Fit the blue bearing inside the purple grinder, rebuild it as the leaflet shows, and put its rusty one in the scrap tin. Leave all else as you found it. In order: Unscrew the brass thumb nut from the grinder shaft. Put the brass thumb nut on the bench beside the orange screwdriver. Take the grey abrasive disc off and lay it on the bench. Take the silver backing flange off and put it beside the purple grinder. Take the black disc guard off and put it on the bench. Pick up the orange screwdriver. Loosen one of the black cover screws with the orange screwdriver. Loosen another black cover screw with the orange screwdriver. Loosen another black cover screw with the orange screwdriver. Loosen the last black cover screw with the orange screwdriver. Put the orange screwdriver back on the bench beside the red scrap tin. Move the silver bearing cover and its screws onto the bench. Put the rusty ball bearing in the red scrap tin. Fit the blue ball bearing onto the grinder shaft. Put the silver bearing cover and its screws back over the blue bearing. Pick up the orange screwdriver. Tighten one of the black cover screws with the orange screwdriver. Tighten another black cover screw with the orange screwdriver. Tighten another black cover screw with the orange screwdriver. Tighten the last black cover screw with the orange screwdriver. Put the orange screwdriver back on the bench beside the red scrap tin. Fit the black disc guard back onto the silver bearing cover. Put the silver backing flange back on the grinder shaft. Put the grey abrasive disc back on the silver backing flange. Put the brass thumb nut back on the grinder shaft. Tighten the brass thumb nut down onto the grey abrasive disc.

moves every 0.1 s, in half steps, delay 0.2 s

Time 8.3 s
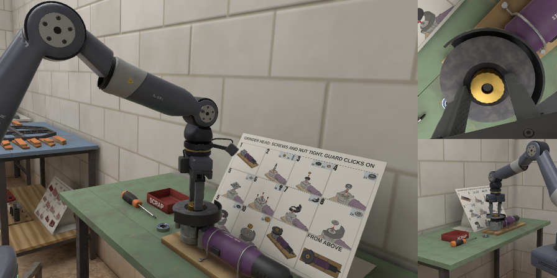C510 R496576437500600500527500404046e429482399

R500498498500508500500
R498500498500548500500
R498500498500592500500
R498500498502612500500
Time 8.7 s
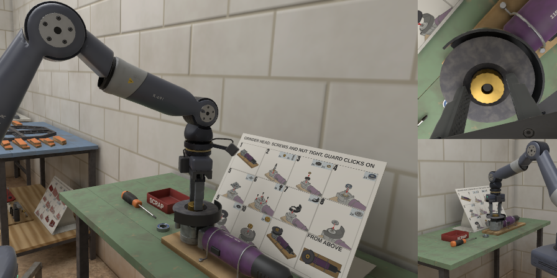C510 R496576437500600500503500400046e430482399

R500500498502616500500
R500498498502614500500
R500498498500616500500
R498498498500616500500
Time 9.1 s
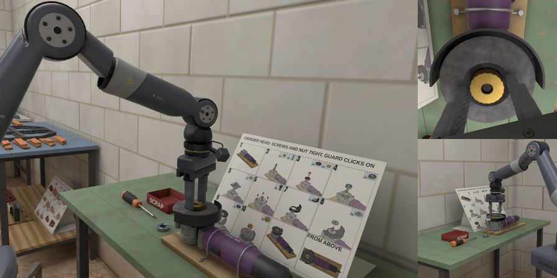C510 R496577437501600500426500433046e430482399

R500500500502616500500
R500498498502616500500
R500498498502616502500
R498498498502616500500
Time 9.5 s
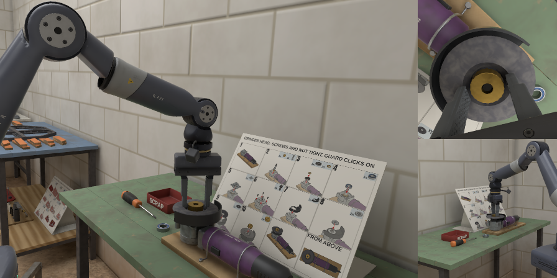C510 R496577437500600500400500503046e430482399

R498500498502616500500
R498498498502616500500
R500498498502614502500
R500498498502614502500
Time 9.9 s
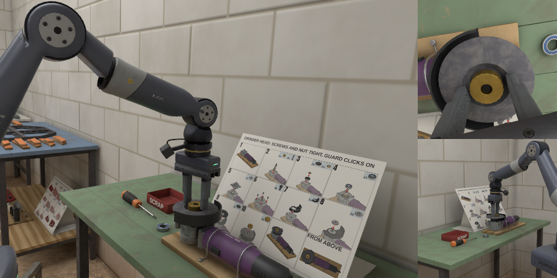C510 R496577437500600500447500585046e430482399

R500498498500616500500
R498498498500616500500
R498500498502616500500
R500500498502616500500
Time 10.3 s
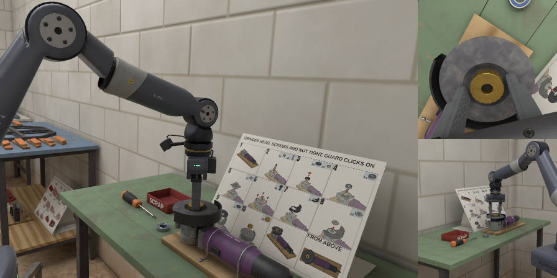C510 R496576437500600500520500598046e430482399

R500498498502616500500
R500498498502616500500
R498498498502616500500
R498498498502616500500
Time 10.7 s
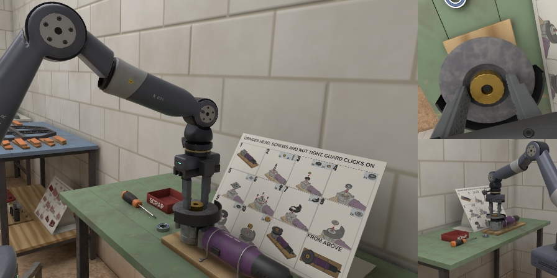C510 R496577437500600500588500548046e430482399

R500498498500608500500
R500498498500566500500
R500500498500526500460
R498498498500504500460
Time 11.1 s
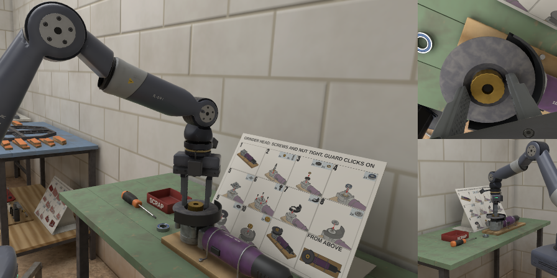C510 R496577437500600500598500478046e430482399

R498498498500500500460
R498498498502498500490
R498498498502490500490
R498498498500452500490
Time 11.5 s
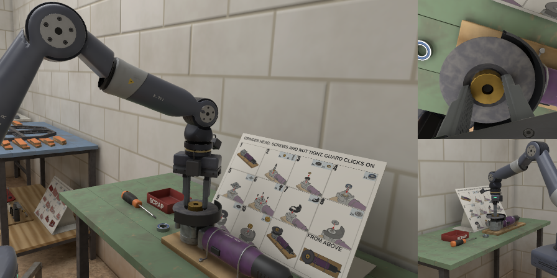C510 R496577437500600500597500476037e430482399

R498498498498410500500
R498498498498390500500
R498498498498386500500
R498498498498384500500
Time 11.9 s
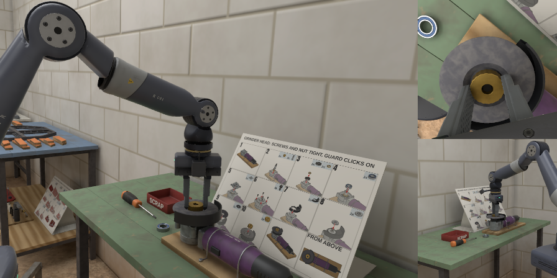C510 R496577437500600500591500542036e430482399

R498498498500382500500
R498498498500382500500
R498498498498386500500
R498498498498386500500
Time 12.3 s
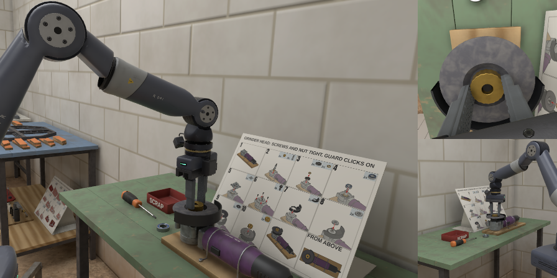C510 R496577437500600500525500597036e430482399

R498498498498384500500
R498498498498384498500
R498498498498386498500
R498498498498386498500
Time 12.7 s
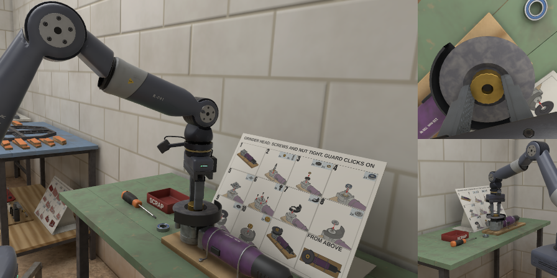C510 R496576437500600501443500582036e430482399

R498498498498384498500
R498498498498386498500
R498498498498384498500
R498498498498384498500
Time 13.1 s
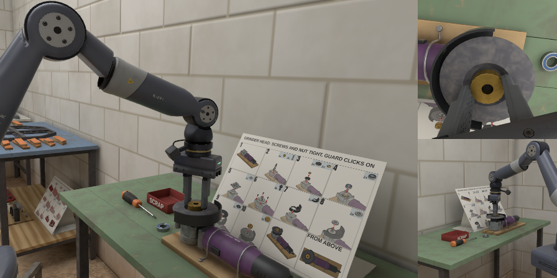C510 R496576437500600501402500520036e430482399

R498498498498384498500
R498498498498384498500
R498498498498384498500
R498498498500384500500
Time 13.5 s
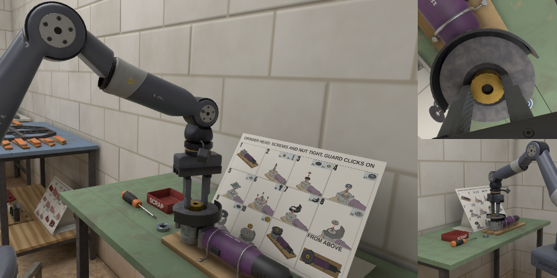C510 R496576437500600500429500430036e430482399

R498498498500382500500
R498498498498384500500
R498498498498394500500
R498498498500434500500
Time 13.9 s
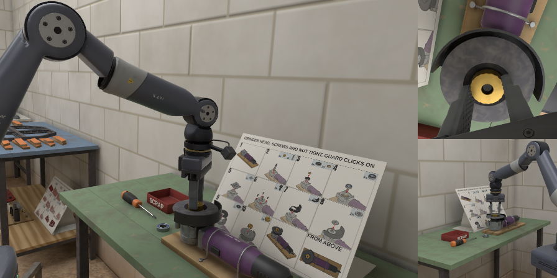C510 R496576437500600500498500400036e430482399

R498498498500476500500
hold
hold
R498498498500500500510
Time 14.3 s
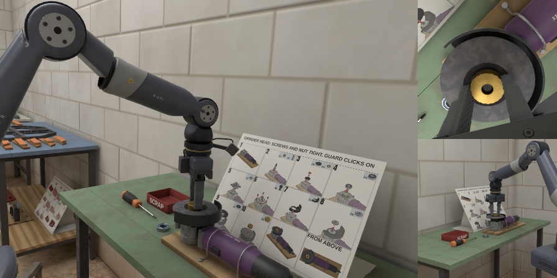C510 R496576437500600500527500404036e430482399

hold
hold
hold
R500498498500508500500
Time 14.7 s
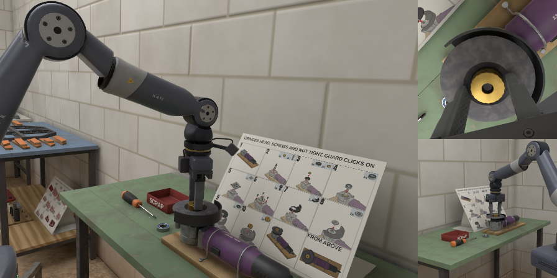C510 R496576437500600500528500404046e430482399

R500500498500550500500
R500502498500592500500
R500500498500610500500
R500498498502616500500
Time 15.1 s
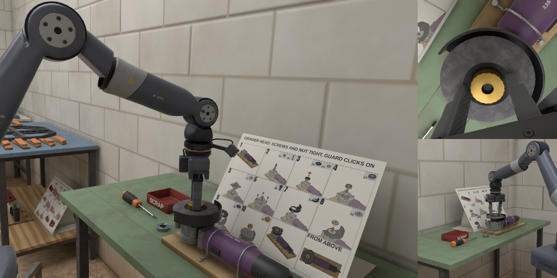C510 R496576437500600500493500400046e430482399

R498498498502616500500
R498498498500616500500
R500498498500614500500
R500500498502616500500
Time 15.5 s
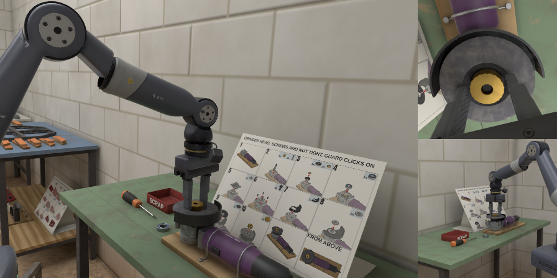C510 R496576437500600500419500442046e430482399

R500500498502616500500
R500498498500614500500
R498498498500616500500
R498498498502614500500
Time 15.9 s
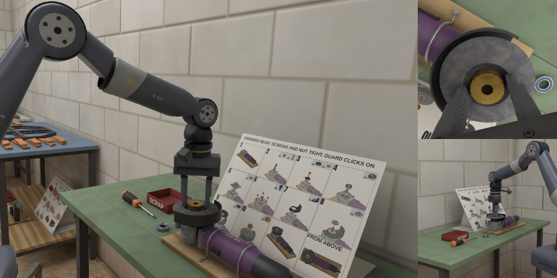C510 R496577437500600500403500525046e430482399

R500498498502614500500
R500498498502616500500
R500500498502616500500
R498498498502616500500
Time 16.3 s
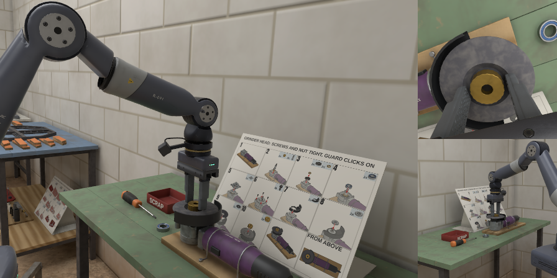C510 R496576437500600500456500590046e430482399

R498498498502616500500
R500498498502616500500
R500498498502616502500
R500498498502614502500
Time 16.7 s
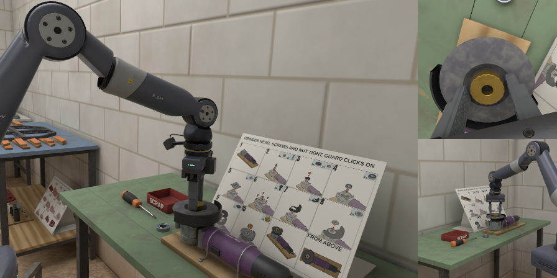C510 R496576437501600500542500591046e430482399

R498500498502616500500
R498500498500614500500
R498498498500616500500
R500498498502606500500
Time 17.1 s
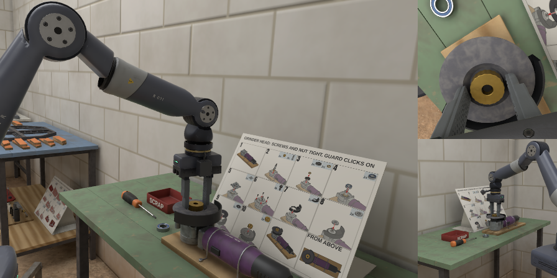C510 R496577437500600500596500527046e430482399

R500498498502566500500
R500498498500522500460
R498498498500504500460
R498500498500500500460
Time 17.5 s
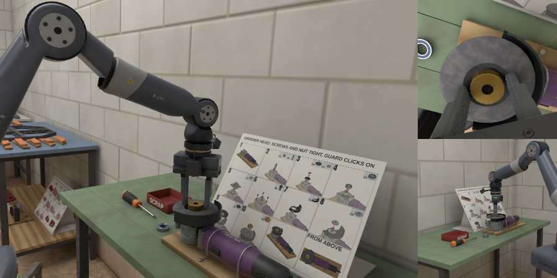C510 R496576437500600500597500476039e430482399

R498498498500500500490
R498498498500492500490
R498498498500450500490
R498498498500408500500
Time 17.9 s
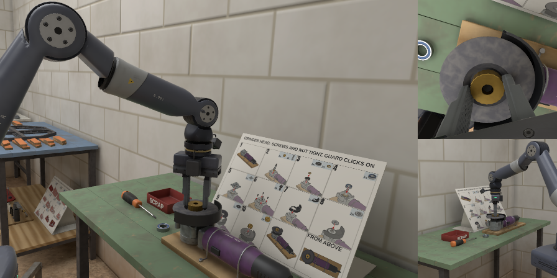C510 R496576437500600500598500478038e430482399

R498498498500388500500
R500498498498384500500
R500498498498384498500
R498498498500384498500
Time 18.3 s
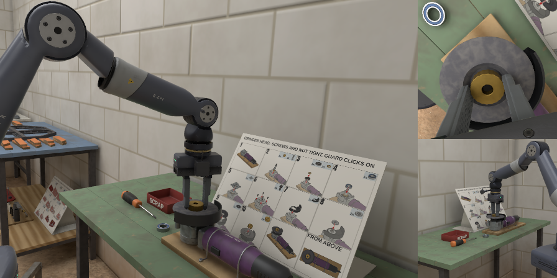C510 R496576437500600500585500552038e430482399

R500498498500384500500
R500498498498384500500
R500498498498384500500
R500498498498386500500
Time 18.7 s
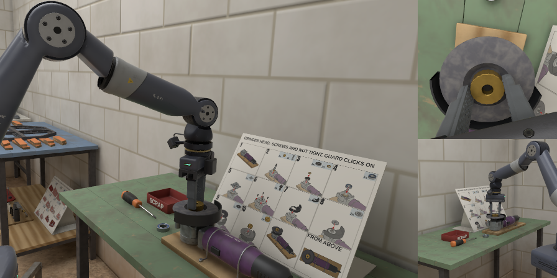C510 R496576437500600500515500599038e430482399

R498498498498386498500
R500498498498384498500
R500498498498384498500
R500498498498384498500
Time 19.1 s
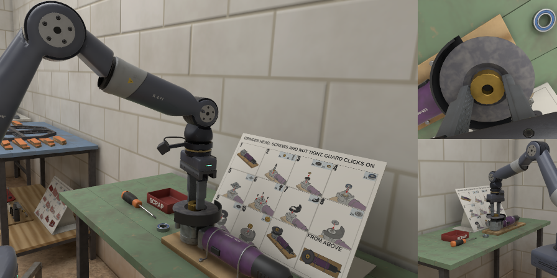C510 R496576437500600501434499575038e430482399

R500498500498384498500
R498498500498384498500
R498498500500384498500
R498498500500384498500
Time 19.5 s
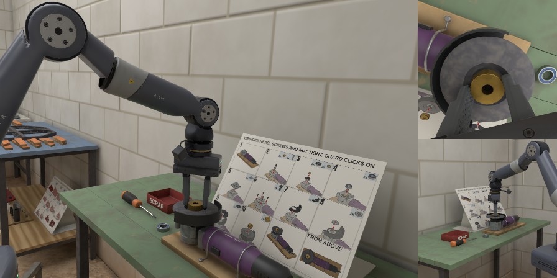C510 R496576437499600500400499498038e430483399

R498498498500384498500
R498498498500384500500
R498498498500384500500
R498498498500386500500
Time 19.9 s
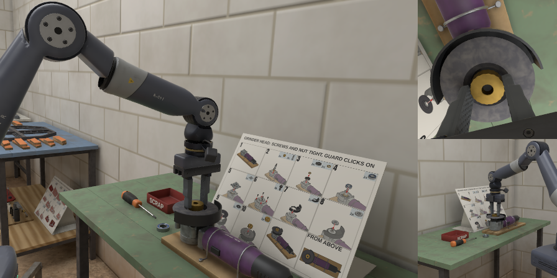C510 R496576437500600499438500422038e430482399

R498498498500384500500
R498498498500394500500
R498498498500432500500
R498498498500476500500
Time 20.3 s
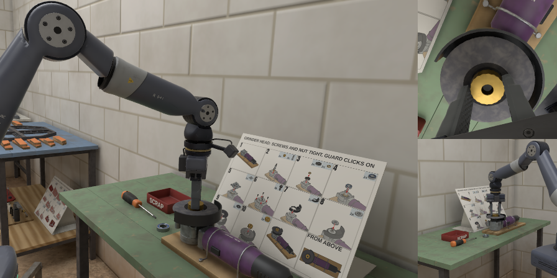C510 R496576437500600500517500401038e430482399

R498498498500496500500
hold
R498498498500500500510
R498498498500500500508
